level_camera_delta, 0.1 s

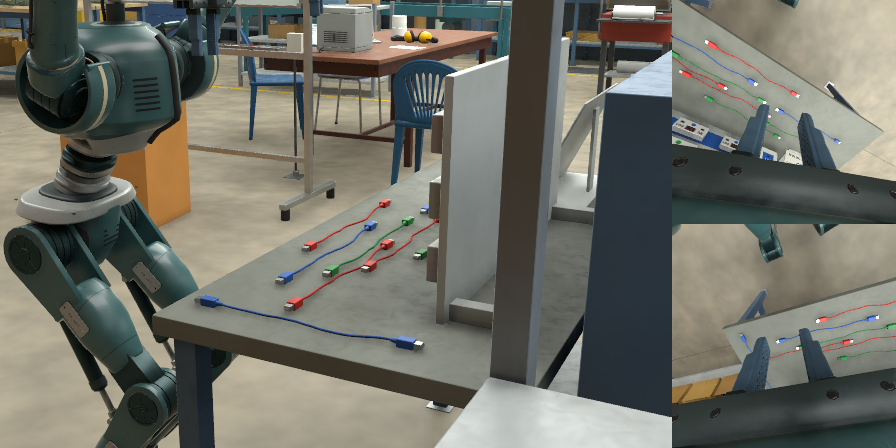R -241 165 1645, 2 100 -7, 52 5 85, 34. L -40 106 1887, 6 100 3, 14 -4 99, 34. Base. Camera 555, 0 29 96, 100 0 0

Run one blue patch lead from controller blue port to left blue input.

R522536508495517496500 L513541516503482495500 B500500500
